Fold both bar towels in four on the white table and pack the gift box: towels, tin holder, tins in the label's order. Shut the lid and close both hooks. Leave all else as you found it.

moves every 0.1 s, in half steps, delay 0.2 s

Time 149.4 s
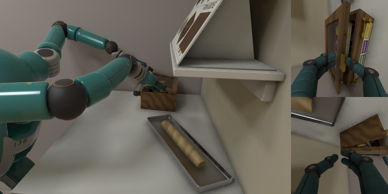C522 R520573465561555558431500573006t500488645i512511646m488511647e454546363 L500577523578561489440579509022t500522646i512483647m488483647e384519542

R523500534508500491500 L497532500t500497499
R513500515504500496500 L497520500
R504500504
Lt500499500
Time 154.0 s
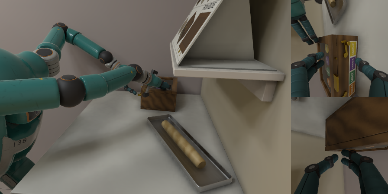C522 R527579486566545560433500574007t500488645i512513647m488511647e445551390 L493587503576560474443580520077t500548645i512453647m488453647e386522543

L528488483499504501500e530506501
Ri500506502 L523478500e508496500
Ri500505502 L510474504e499492496
L506470506e490488496
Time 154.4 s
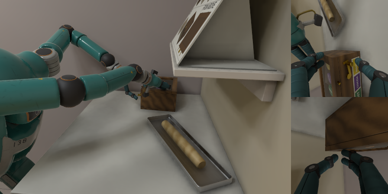C522 R527579486566545560433499574007t500488645i512513647m488511647e445551390 L497587495573560468445580524078t500548645i512453647m488453647e392523544

L504470507
L506472511501500499500t500497500
Ri500504502 L507474515
L507478521
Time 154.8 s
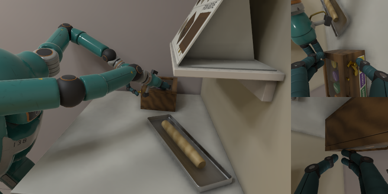C522 R527579486566545560433500574007t500488645i512512647m488511647e445551390 L497581496573560468445580523080t500550645i512453647m488453647e390521543

R501526496 L509482523t500496501
R500526494 L507490521
Ri500503502 L506496517
R500526494 L504500513t500497500
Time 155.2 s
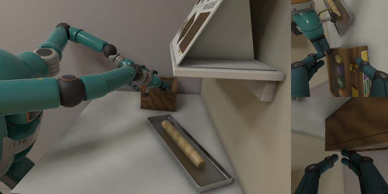C522 R527579486566545560433500574007t500488645i512512647m488511647e445551390 L498576499573560468445580524079t500549646i512453647m488453647e387521543

L506500511
L506500511
Ri500501501
Ri500500501 Lt500496499
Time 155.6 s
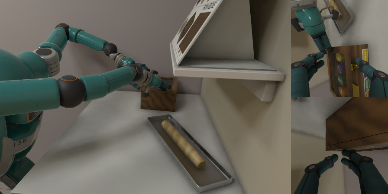C522 R527579485566545560433499574007t500488645i512513648m488511647e445551390 L498575500573560468444580523079t500549646i512453647m488453647e387522543

hold
R501524496t500496500i500504500m500503500 L503502508t500501500i500495500m500495500
R501506496t500487500i500514499m500512500 L489502509t500509500i500489500m500489500
R498484493t500481500i500518499m500519500 L475502509t500511500
R487466482t500484500i500523498 L462502508504500504500t500512499
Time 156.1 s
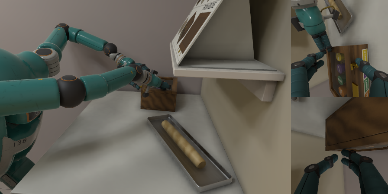C522 R527579485566546560433500574013t500485646i512515647m488514647e445551390 L497575501573560468445580523085t500551646i512449647m488449647e386521543

R474456466i500514499 L456498510507500510500t500505499
R460468447i500504500e534482405 L458496520509502517500t500501500
R450480434i500498501e533488395 L464494529510502521500
R445486427 L465492533512502525500
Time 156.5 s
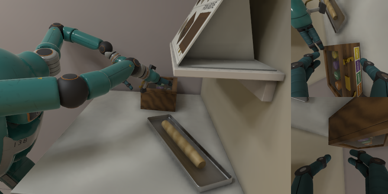C522 R522572479566547559433500574046t500469646i512534646m488530647e451547377 L488575504569566470439575526101t500560645i512443647m488443647e377521542

R444486426 L464492534512502525500
R453486437 L469492529510502521500t500499500
R466490455 L476496524509500517500
R481496476 L486498514504500510500
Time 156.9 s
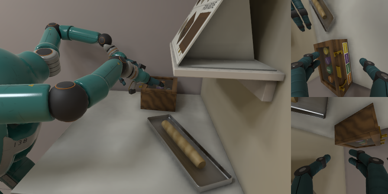C522 R509568462566547559433500574045t500469646i512531647m488531647e455547356 L479573512555580476427560533100t500559645i512443647m488443647e374521541

L496500504501500504500
R500500500
hold
hold
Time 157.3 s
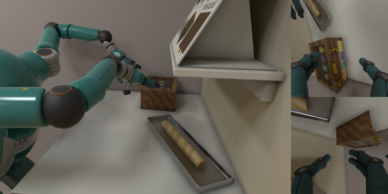C522 R508568460565547559433500574045t500469646i512531647m488531647e455547353 L478573513552582477425557533099t500559645i512443647m488443647e374520540

hold
hold
hold
hold
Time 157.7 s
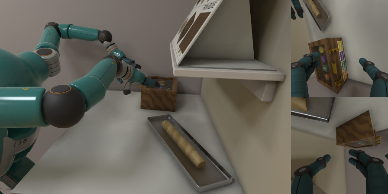C522 R508567460565547559433500574045t500469646i512531647m488531647e455546353 L478573513553582477425557533099t500559645i512443647m488443647e374520540

hold
hold
hold
hold
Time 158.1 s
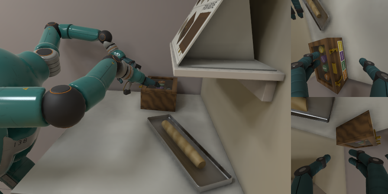C522 R508567460565547559433500574045t500469646i512531647m488531647e455546353 L478573513553582477425557533099t500559645i512443647m488443647e374520540

done
